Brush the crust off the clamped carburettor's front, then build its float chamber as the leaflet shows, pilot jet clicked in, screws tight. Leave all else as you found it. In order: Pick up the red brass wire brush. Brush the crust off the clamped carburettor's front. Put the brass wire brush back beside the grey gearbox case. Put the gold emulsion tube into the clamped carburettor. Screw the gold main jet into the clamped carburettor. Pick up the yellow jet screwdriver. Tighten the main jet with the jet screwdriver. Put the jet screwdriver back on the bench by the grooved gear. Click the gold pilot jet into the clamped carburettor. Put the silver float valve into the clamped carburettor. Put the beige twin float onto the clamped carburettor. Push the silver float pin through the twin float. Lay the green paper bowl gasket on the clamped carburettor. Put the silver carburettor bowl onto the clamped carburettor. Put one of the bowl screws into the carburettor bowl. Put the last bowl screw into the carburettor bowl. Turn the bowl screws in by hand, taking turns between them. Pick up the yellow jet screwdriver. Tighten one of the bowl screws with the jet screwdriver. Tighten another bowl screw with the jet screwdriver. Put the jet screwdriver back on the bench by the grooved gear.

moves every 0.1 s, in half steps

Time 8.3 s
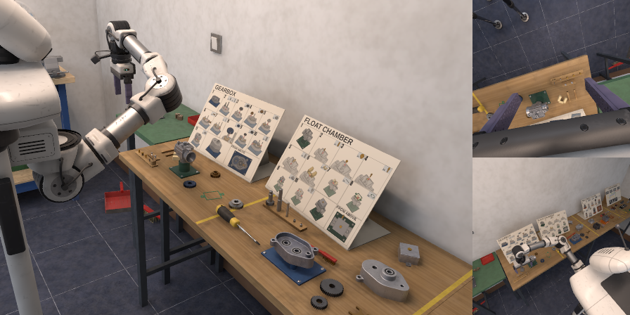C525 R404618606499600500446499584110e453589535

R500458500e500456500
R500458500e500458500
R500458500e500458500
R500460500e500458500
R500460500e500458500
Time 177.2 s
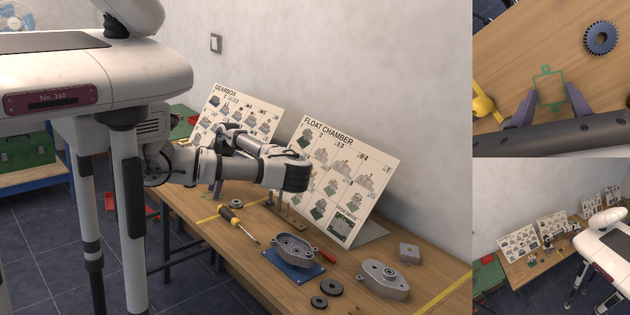C525 R489688565485599495467500595057e544624490

R500496497510500468500
R501498499506500481500
hold
R500500500501500499500
hold
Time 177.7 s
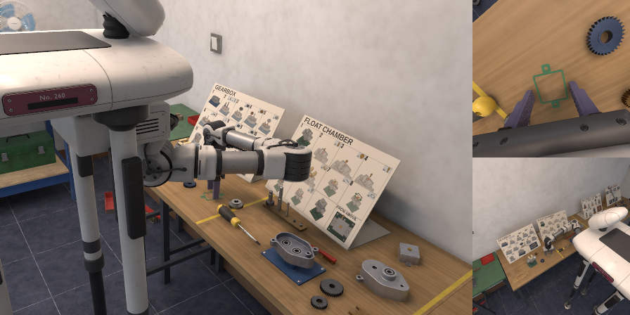C525 R489687565500600500467500595060e543619493

hold
R501506501500500500497
R501510501
R500512500
R500512500
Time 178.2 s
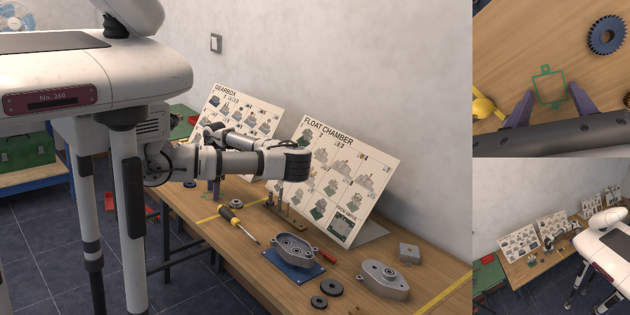C525 R489689565500600500467500595059e543619493

R500512500
R500510500
R500510500
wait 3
R500510500499500499497
hold
hold
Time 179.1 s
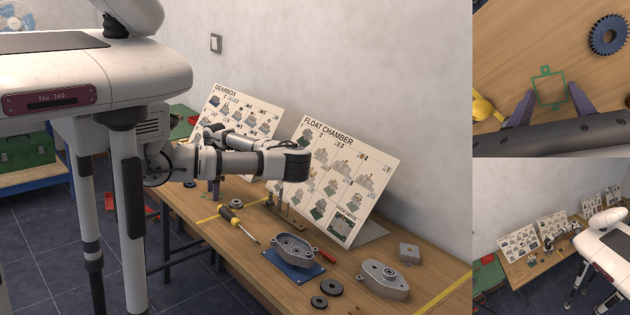C525 R489689565500600500467500595056e543620494

hold
R500510497500500500497
hold
R500510500499500499497
hold
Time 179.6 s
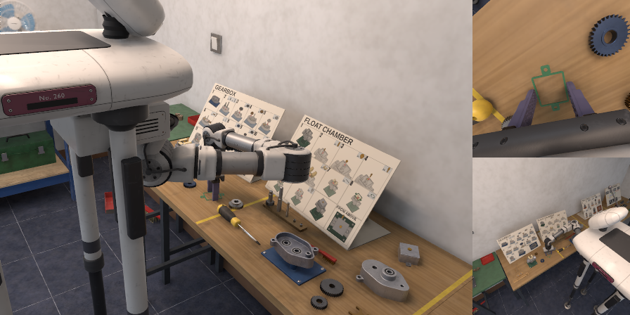C525 R489689565500600500467500595051e543620494

hold
hold
R501506499
R501500499497500503500
R501498499492500515500
R500496500489500527500
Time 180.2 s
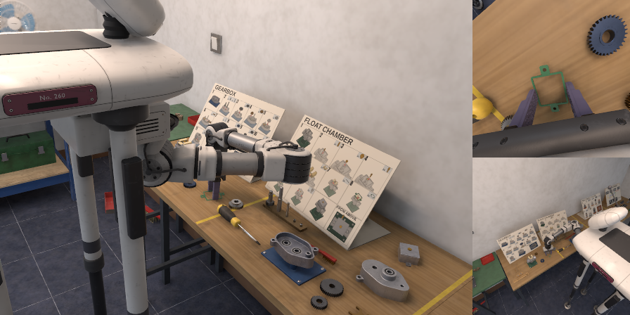C525 R489689565494600497467501594048e543620493

R500496500488500535497
R500496500490500534500
R500496500493500523500
hold
hold
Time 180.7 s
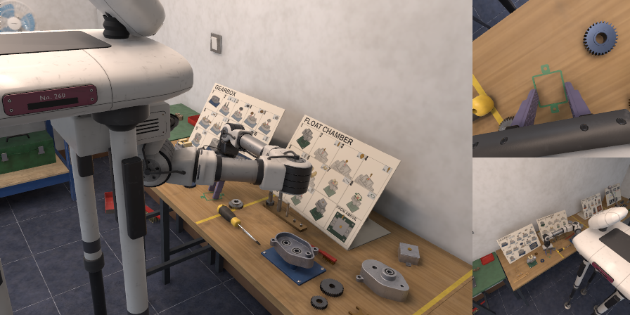C525 R489688565475596491467500594045e544626489

hold
R494500497506500484497
R490500493513500468500
R485500492515500460497
R487500494515500462500
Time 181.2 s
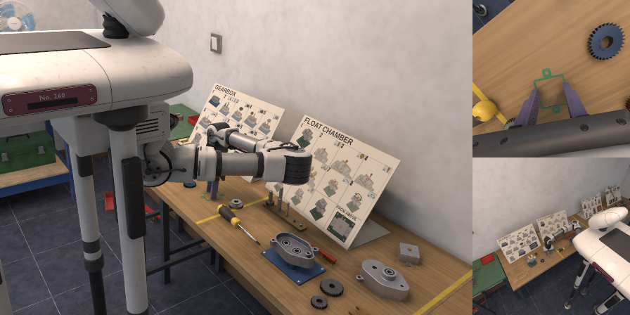C525 R487688564495600499467500595039e544620492

R491500498510500477497
hold
R500500500499500499497
hold
R500500500500500500497
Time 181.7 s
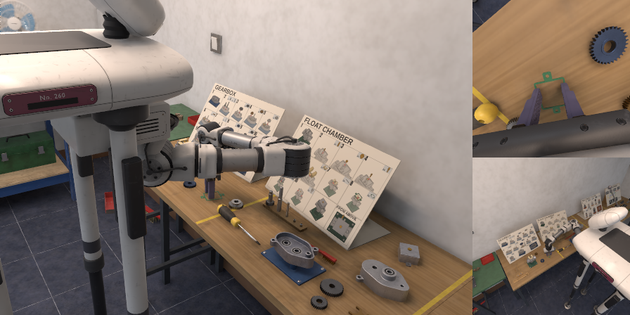C525 R486688564502600501467500594033e543617495

hold
R500500500500500500497
R500500500
R500500500500500500497
hold
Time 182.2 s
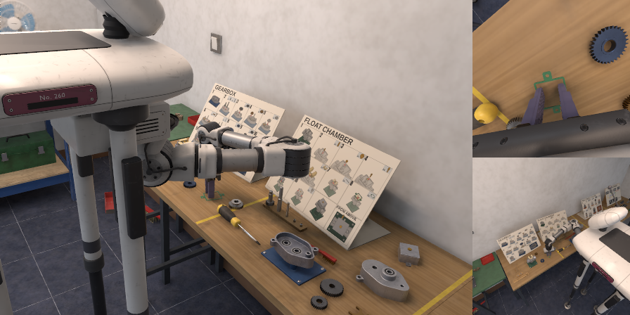C525 R486688564502600501467500595024e543617495

R500500500500500500497
hold
R500502500500500500497
R500506500
R500510500
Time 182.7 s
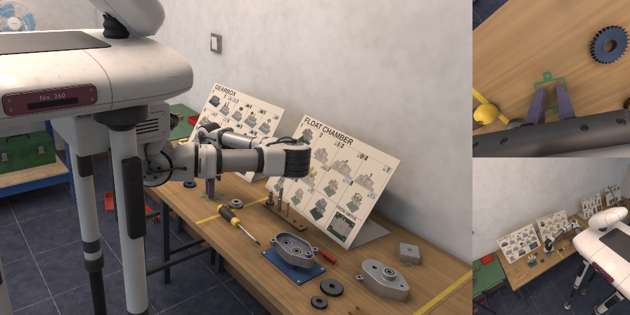C525 R486689564502600501467500595018e543617495

R500510500
R500510500
R500500500
hold
hold
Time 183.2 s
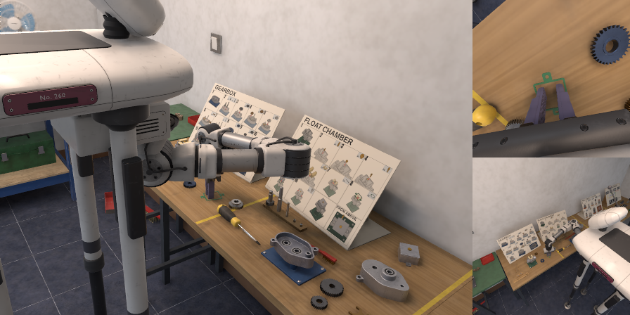C525 R486689564502600501467500595018e543617495

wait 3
R496500499
R481500494500502500500
R465502488500504500500
R454502485
R451504485500500500500
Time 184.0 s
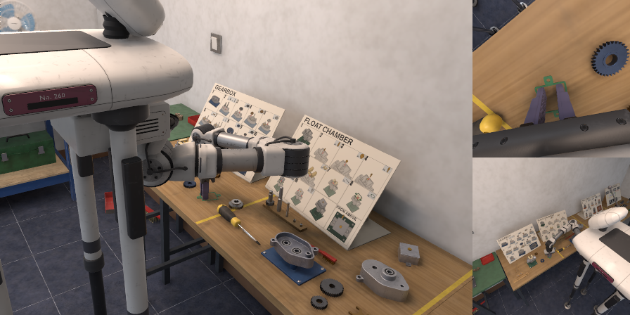C525 R480689562502600501469500595018e543618498

R451504485500494500500
R451504485500492500500
R450504487500490500500
R450504487500488500500
R447504484500488503500
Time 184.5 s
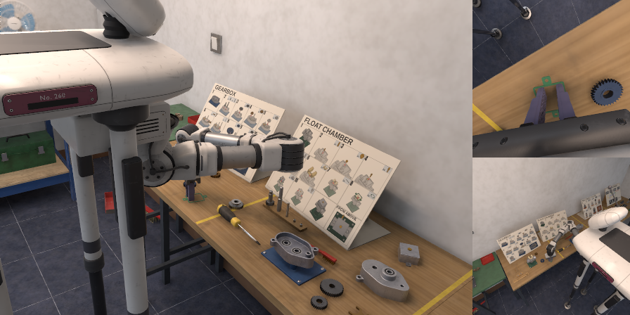C525 R468689558503600502462500593018e540618507

R451504485500486503500
R458504486500482500500
R465504488500478500500
R467504486499472501500
R468504485500470503500
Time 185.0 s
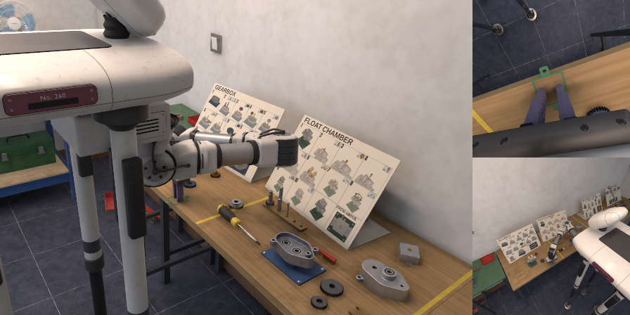C525 R459689555503600502448500585018e538619514

R472502483500478503500
R477502484
R481502485500498500500
R484502488
R491502492
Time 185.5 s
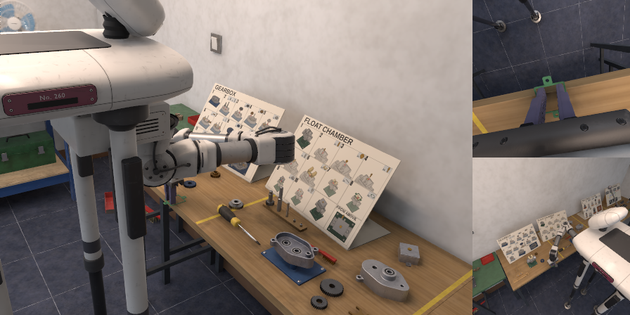C525 R453689551502600502439499579018e536619518

hold
hold
R500500500
R501496501
R503492503
R501490501499500501500
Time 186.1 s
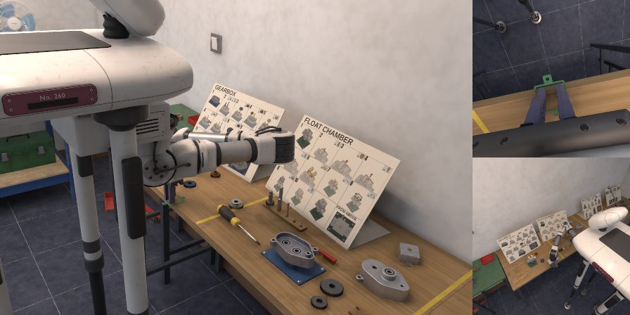C525 R453688551502600502439499580018e536619517

R500492497496500504540
R498496496
hold
hold
hold
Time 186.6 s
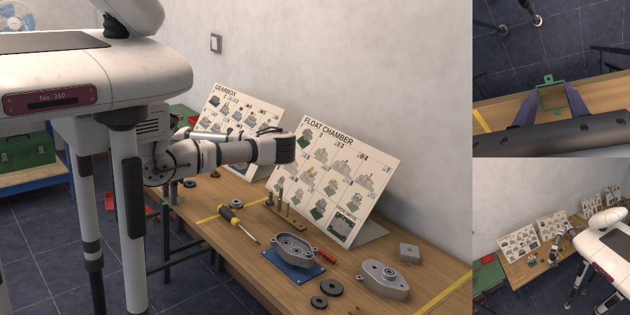C525 R453688551500600500439499580051e536619516

hold
hold
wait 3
R497504497
R493510496
R493514496
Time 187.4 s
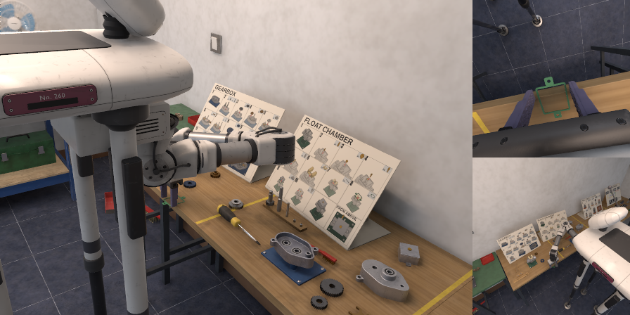C525 R452688550500600500439499580058e536619517

R499512499
R500508500
hold
hold
hold
R500500500500500500497
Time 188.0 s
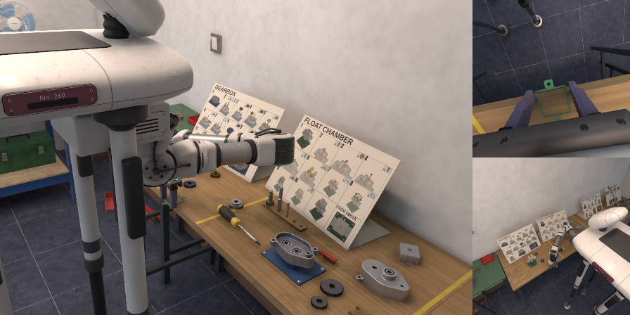C525 R452690550500600500439499580058e536620517

hold
hold
R500500500500500500497
hold
R500500500500500500497
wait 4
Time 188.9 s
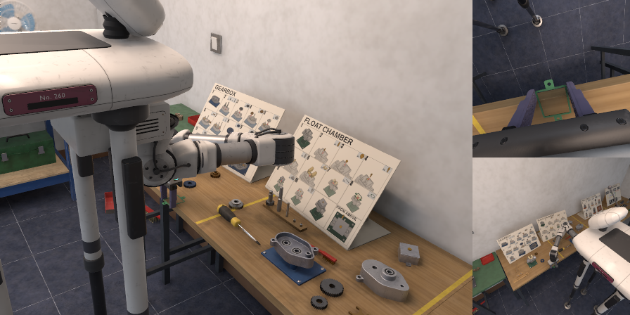C525 R452690550500600500439500580051e536620517

R500470503
R502440510500504500500
R503412532500522500500
R503402559500544500500
R504398582500560500500
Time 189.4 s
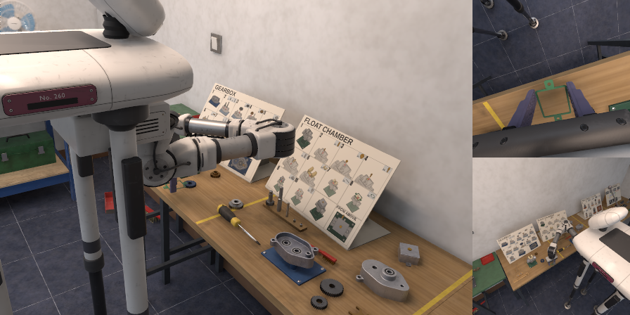C525 R452677554500600501447499585051e535612519

R505404593499568499500
R505414599499574499500
R505424605500576500500
R505436607500576500500
R505450607501576499500
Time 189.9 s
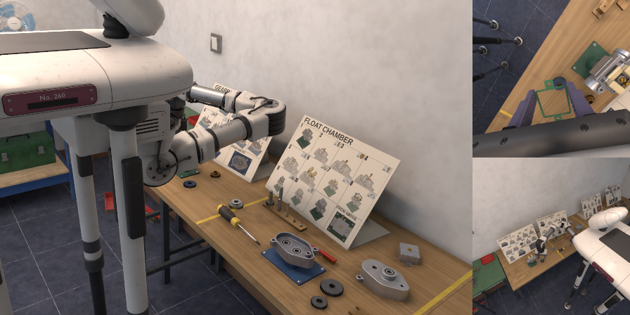C525 R454654581500600499512501599051e528600529

R505466607501576499500e456474549
R507482606501576499500e456486549
R506502603501576499500
R506518597501572499500
R503534571501552499500
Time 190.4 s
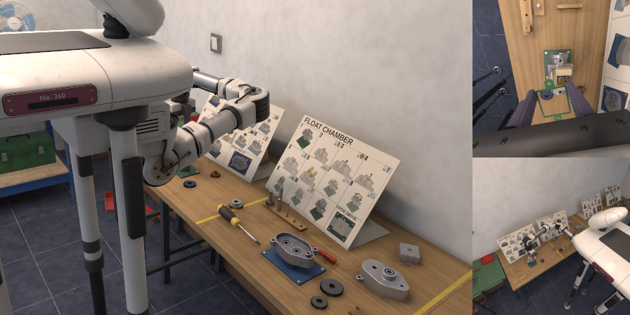C525 R455650607500600499571501571051e516596541

R502540542501530499500
R501530517
hold
hold
hold
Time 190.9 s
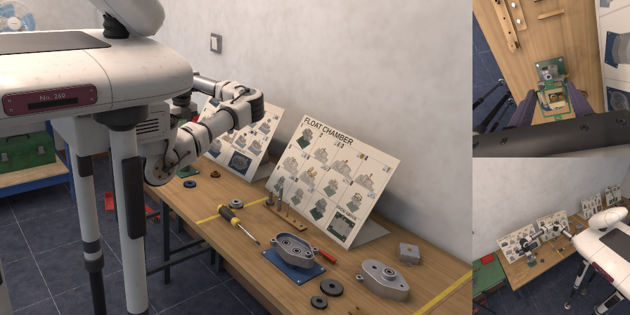C525 R455656613501600499579500561051e514598544

hold
R500512500
R499522499501500501500
R499528499
R500524500
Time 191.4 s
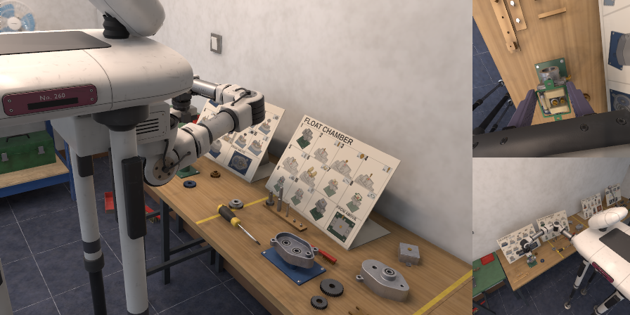C525 R455660612500600500579500561051e515600544

R500514500
R500506500
hold
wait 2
R499502501
R499504501
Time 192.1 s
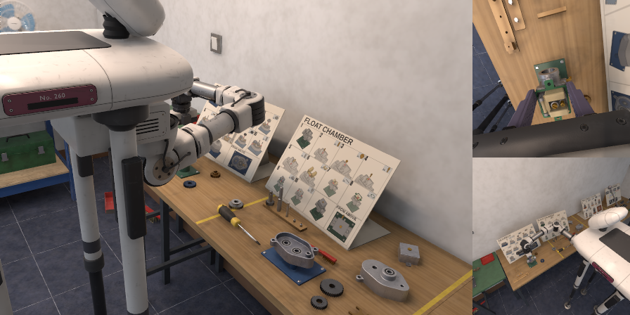C525 R455661613500600500579500561051e515601544

R500508500
R500508500
R500500500
hold
hold
hold
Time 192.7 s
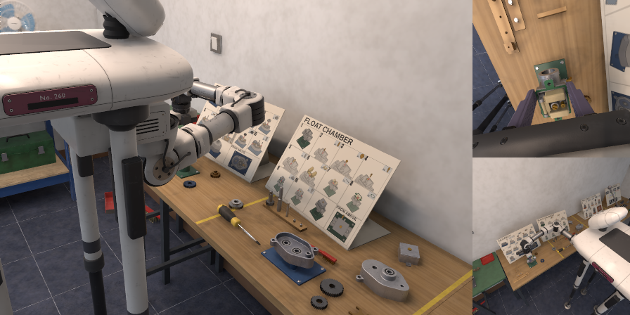C525 R455662613500600500579500561051e515601545

hold
hold
R500500500500500500507
hold
hold
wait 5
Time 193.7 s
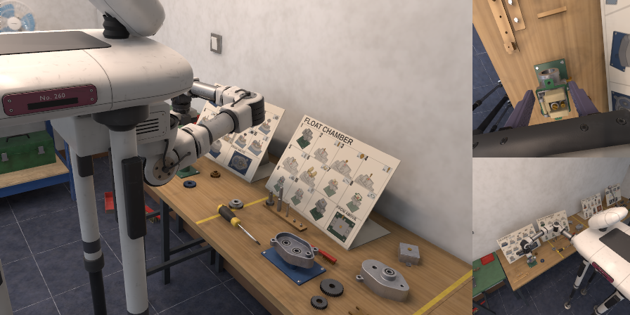C525 R455662613500600500579500561058e515601545

R503472494
R508446483500504500507
R523436451501524499500
R540448417503546500500
R553458394504558498500
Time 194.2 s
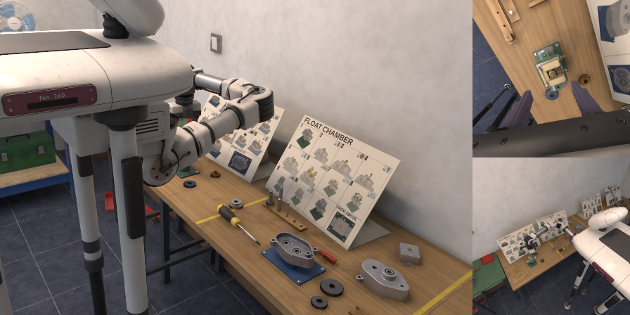C525 R459651604501600501588499548065e520594537

R557464384503562500500
R561470380503564500500
R565474381504564501500
R571480383503566503500
R575484384503570503500e541486351
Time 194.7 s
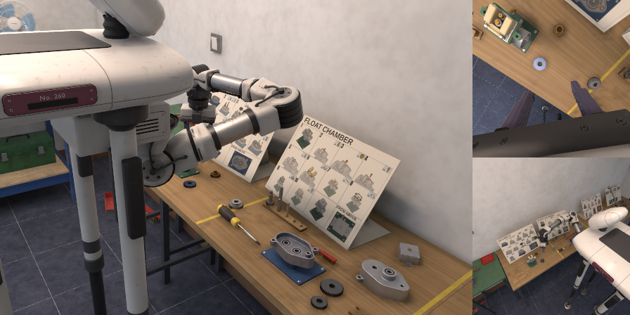C525 R476643572501600505599499489065e535585505

R579488386503572503500e531494341
R581490387503570503500
R585492391504570504500
R588496394504572504500
R596500398503574506500
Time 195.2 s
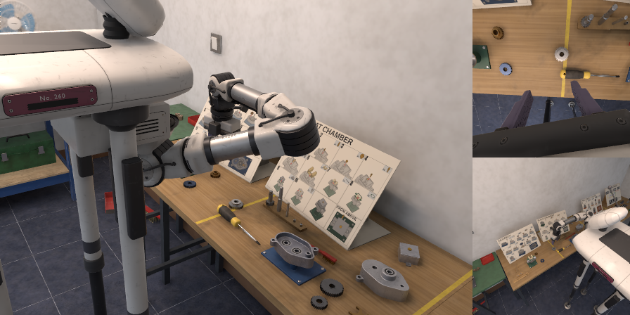C525 R495641547502600508579503439065e538585463

R600502402503574506500
R603504407504574504500e449528351
R605506411506574505500
R611508417505574507500
R614510422505574507500
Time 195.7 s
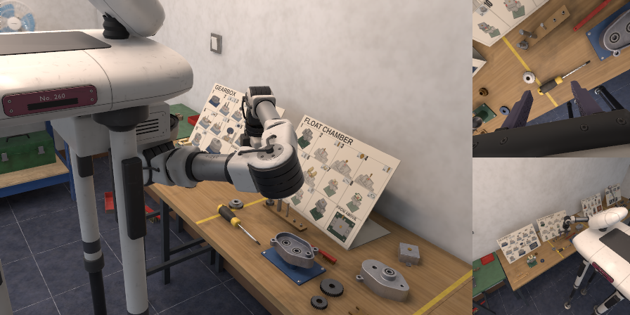C525 R524642522502599511520511403065e525592427

R617514428505572507500
R620516433505572507500
R623520439505572507500
R625520443506574508500
R626524450506572508500e498522490
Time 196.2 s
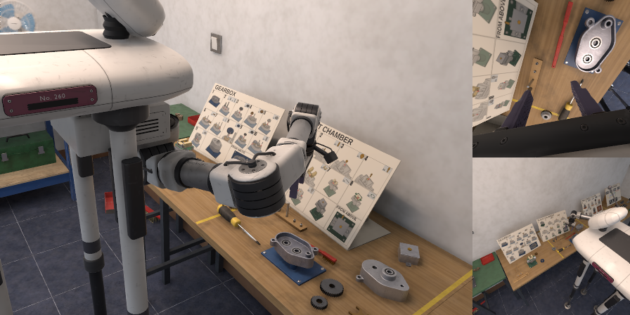C525 R551646507503599514463514408065e516595415

R630526455506570508500e510520504
R631530462506568508500e522518517
R633530467506566508500e530514527
R632532471506566508500e537516536
R632534474506566508500e542520543
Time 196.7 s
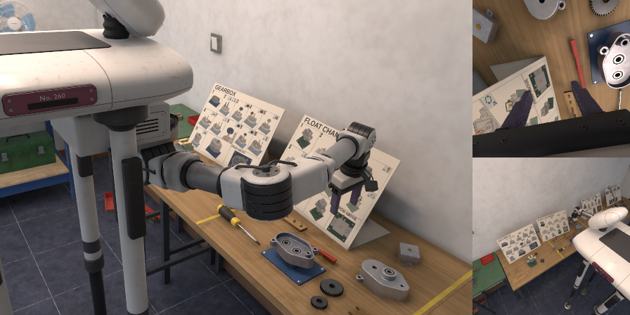C525 R583653497504598518417513445065e521600419

R632538479505566510500e548526554
R632542485505562510500
R633548491505560510500
R630550494506558508500
R619548497506558508500
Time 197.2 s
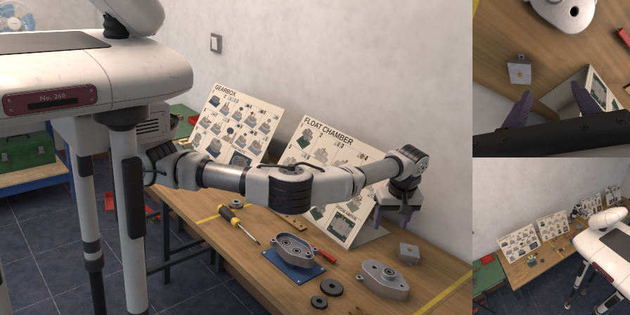C525 R619665492504598521400504501065e534607437

R606548499505556507500
R581548500503540506500
R551550503
R527538503
hold
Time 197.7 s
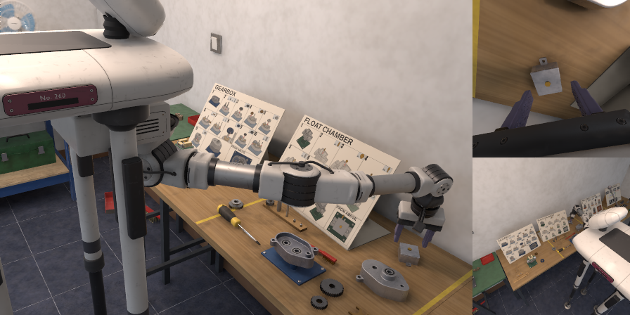C525 R634676492505597522403500524065e542615458

hold
hold
hold
R503514503500504500497
R507528504500508500500
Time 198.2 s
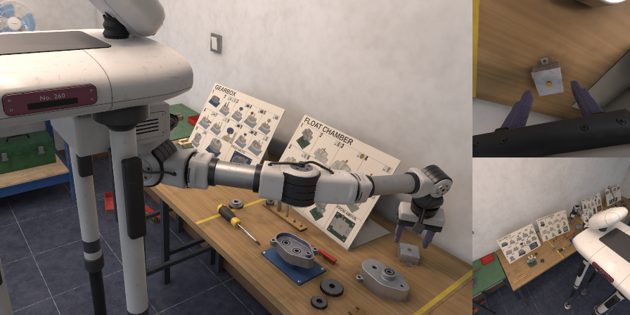C525 R634677492506597522403500526065e543616459

R507540504
R506540503499504499500
R503536500
R500530500500502500497
R500518500
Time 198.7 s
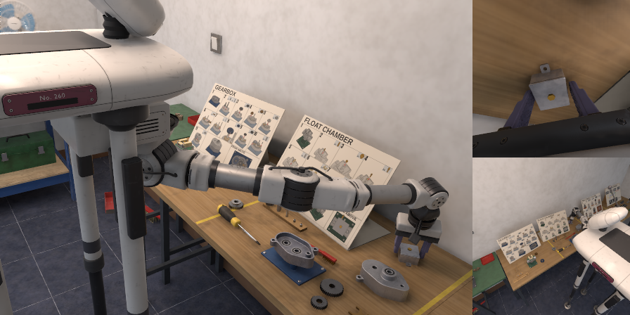C525 R635686492507597521404500528059e543621462

hold
hold
hold
R501500499500500500494
hold
R500500500500500500494
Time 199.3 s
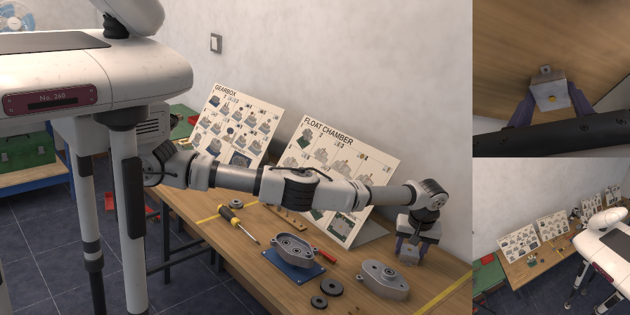C525 R635686492507597522404500529053e543621462

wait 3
R500500500500500500494
hold
hold
R485480489
R466458475
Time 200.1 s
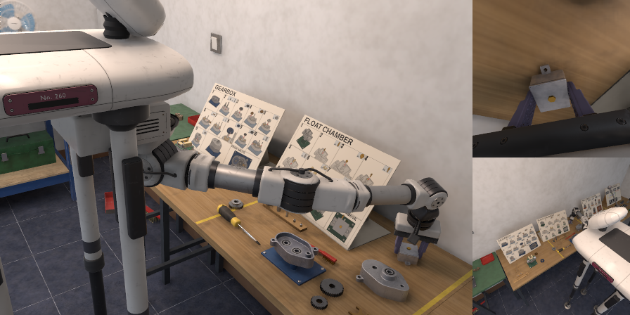C525 R634684491507597521404501529051e543620460

R445430456
R430414450
R416406456500496500500
R408410473500490500500
R403426506496468496500
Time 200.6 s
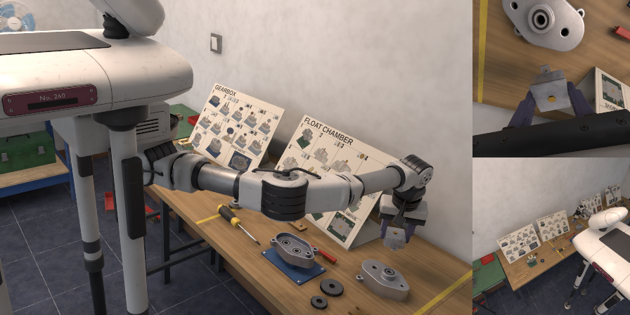C525 R615664482508597521403502524051e531608431

R400444536490442491500
R398460564488426486500
R398468577488424486500e482478481
R396472584487424488500
R395476586487422488500
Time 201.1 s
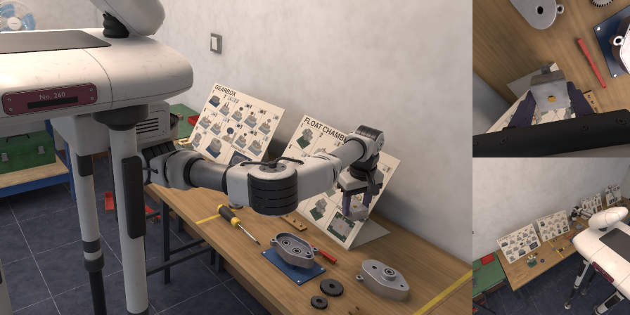C525 R589655499508599515408513463051e524599423

R395478589487422491500
R395480589487422491500
R395480589487422491500
R394482587487424491500
R394484587487424494500
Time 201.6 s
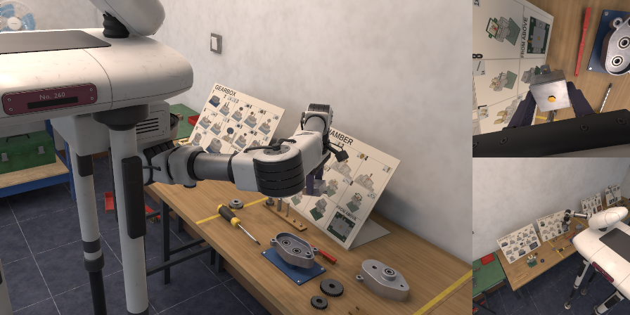C525 R563650521510599508452512413051e527593429

R397486587486424495500
R397488587484422497500e536486576
R397488587486424495500
R395488586487424496500
R396490584486424498500
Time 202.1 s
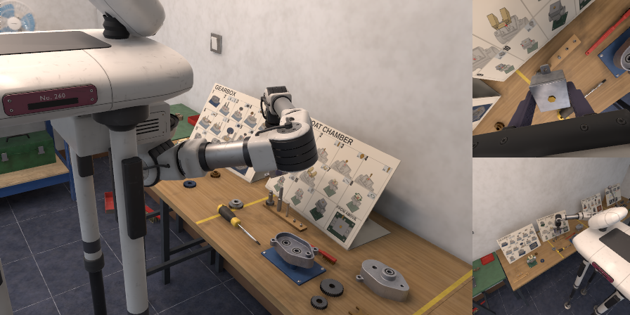C525 R537647543510599502517500402051e535588448

R397492587484424499500
R397494587484424499500
R397494587485424502500
R395494586485424502500e505502637
R397496587485424502500
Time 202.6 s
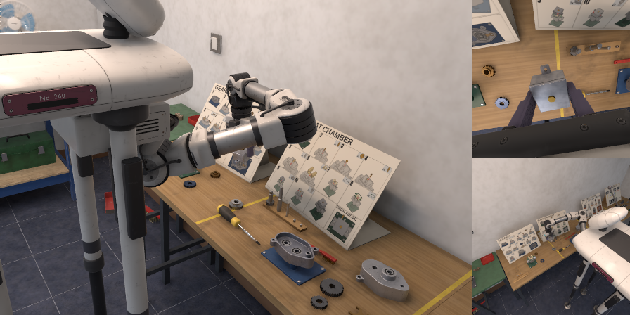C525 R510646564511599495575488435051e540585481

R397498587483424504500
R397498587485424505500
R395500586485424508500
R396502584483424506500
R397504587483424506500
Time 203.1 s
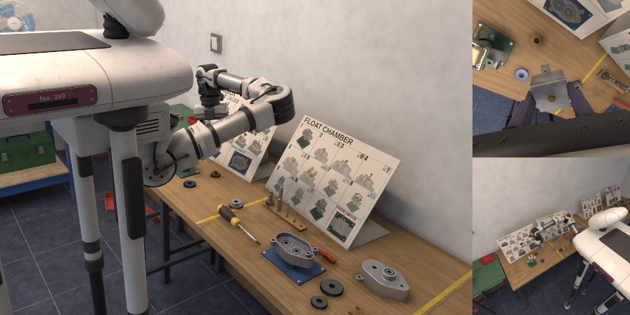C525 R484646586512598488599487497051e532587516

R397506587485424508500
R399508584485426511500
R407510575484426512500e418514599
R420514565483430509500e419502580
R443520548490454505500
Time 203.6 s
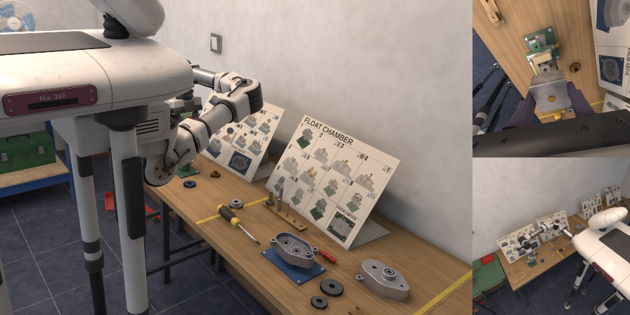C525 R463648604514597482584498554051e512591544

R465526533497482503500
R485520516
R496508504501500501500
R500500500
hold
hold
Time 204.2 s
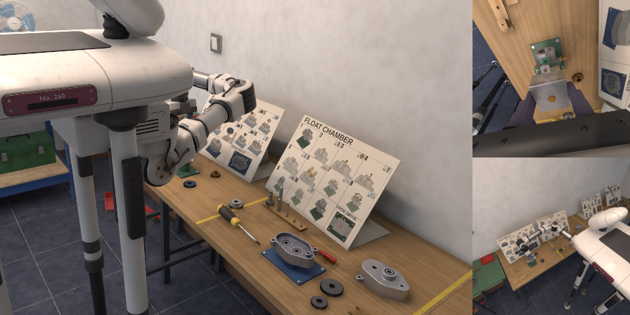C525 R458652608514597482580500561051e507593549

R503514500
R503526500
R501530499
R500524500
R500516500
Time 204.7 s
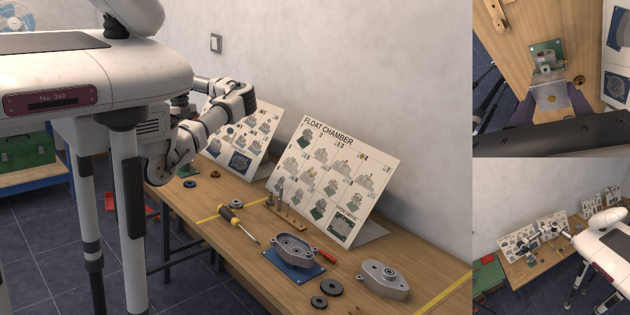C525 R458657608514597482580500560051e508596549

R500510500
R500508500
R500506500
R500504500
hold
hold
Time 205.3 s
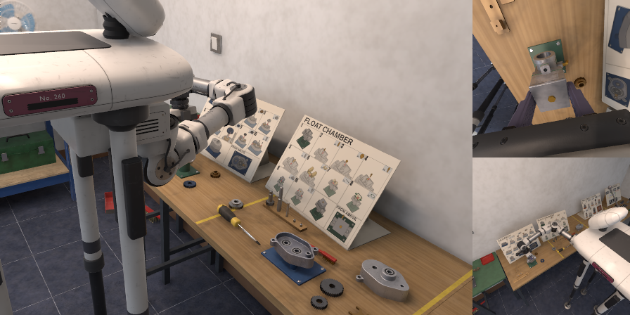C525 R458659608514597482580500560051e508597549

R500502500500500500510
R500502500500500500507
hold
hold
hold
hold
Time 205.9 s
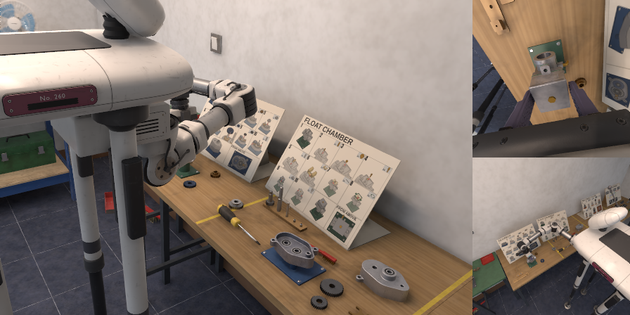C525 R458659608514597482580500560058e508597549

hold
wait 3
R500476500
R493452505
R466442529503500503500
R436454553507500507494
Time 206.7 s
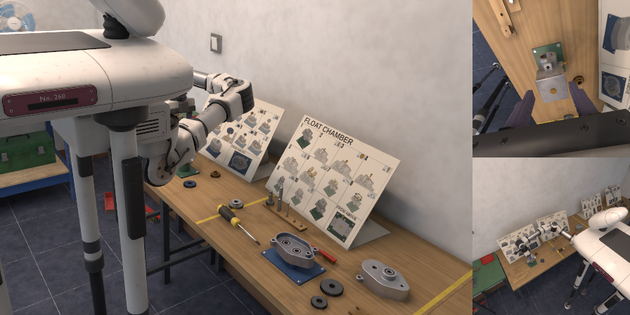C525 R454650612512598484580500560058e506593550

R414484571512500508500
R409514574513500509494
R410544572513500509500
R416562569513500509494
R424578563512500508494
